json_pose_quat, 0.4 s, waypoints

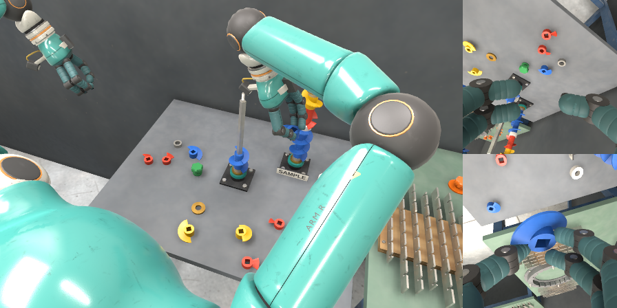R 520 -108 319, 20 -44 -87, 98 9 18, 17, tips 0 -17 145, 12 21 147, -12 12 145. L 404 419 279, 22 -45 -87, 71 69 -18, 32, tips 0 25 130, 12 -24 131, -12 -24 130. Base. Camera 16 -261 763, 59 36 -72, 55 -84 3
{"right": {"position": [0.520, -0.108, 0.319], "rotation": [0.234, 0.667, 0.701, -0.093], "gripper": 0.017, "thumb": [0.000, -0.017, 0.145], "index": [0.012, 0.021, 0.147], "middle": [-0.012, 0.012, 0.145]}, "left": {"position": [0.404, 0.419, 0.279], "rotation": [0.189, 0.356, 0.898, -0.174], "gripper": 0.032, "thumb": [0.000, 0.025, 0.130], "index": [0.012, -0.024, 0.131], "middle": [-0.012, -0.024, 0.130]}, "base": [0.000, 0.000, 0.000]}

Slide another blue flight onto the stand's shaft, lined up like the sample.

{"right": {"position": [0.535, -0.060, 0.365], "rotation": [0.247, 0.489, 0.836, -0.036], "gripper": 0.002, "thumb": [0.000, -0.011, 0.143], "index": [0.012, 0.010, 0.144]}, "left": {"gripper": 0.033}}
